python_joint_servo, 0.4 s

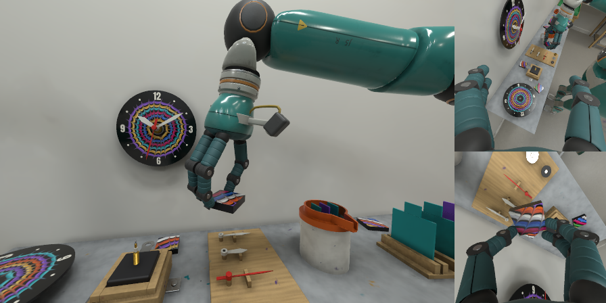R joints 92 47 -59 110 -92 90 128, 440 -36 160, 12 18 -98, -69 72 4, 41, tips 0 -29 145, 12 31 147, -12 27 146. L joints 43 70 21 99 -62 98 -114, 423 316 349, 27 -77 -58, -92 -38 8, 126, tips 0 75 145, 12 -74 147, -12 -74 147. Torso joints 468. Base. Camera 198 -14 236, 99 -15 -5, -15 -99 0
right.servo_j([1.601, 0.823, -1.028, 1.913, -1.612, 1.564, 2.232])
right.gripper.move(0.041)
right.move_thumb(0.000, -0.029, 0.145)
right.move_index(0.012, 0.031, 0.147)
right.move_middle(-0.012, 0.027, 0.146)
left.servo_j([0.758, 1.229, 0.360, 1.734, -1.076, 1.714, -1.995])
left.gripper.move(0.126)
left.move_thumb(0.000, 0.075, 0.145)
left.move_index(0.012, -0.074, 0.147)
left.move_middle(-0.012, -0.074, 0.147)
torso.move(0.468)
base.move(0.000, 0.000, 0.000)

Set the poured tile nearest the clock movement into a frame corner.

right.servo_j([1.456, 1.124, -0.905, 2.050, -1.436, 1.569, 1.624])
right.gripper.move(0.027)
right.move_thumb(0.000, -0.026, 0.145)
right.move_index(0.012, 0.025, 0.146)
right.move_middle(-0.012, 0.026, 0.146)
left.servo_j([0.759, 1.230, 0.359, 1.735, -1.076, 1.714, -1.994])
